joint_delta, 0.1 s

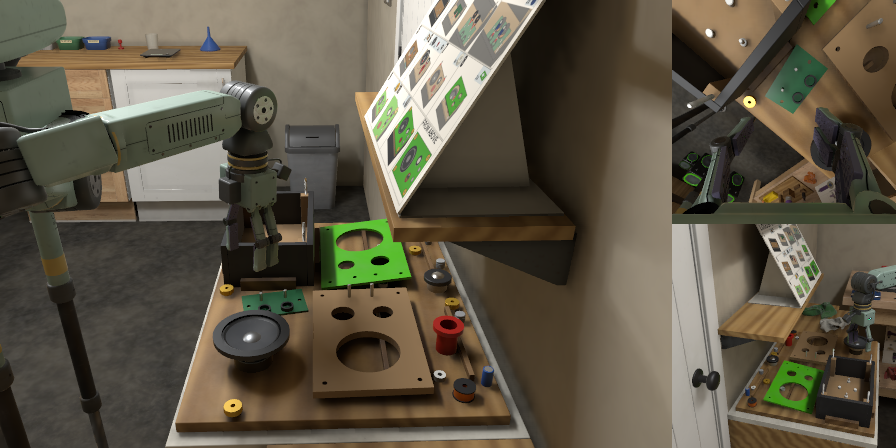R joints 81 110 -73 129 -63 93 5, 551 -77 137, -5 -2 -100, 71 -70 -2, 77. Torso joints 618. Base. Camera 680 -913 590, 2 90 -44, 100 -2 0

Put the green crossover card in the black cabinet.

R489500448512472461685500 T499 B500500500
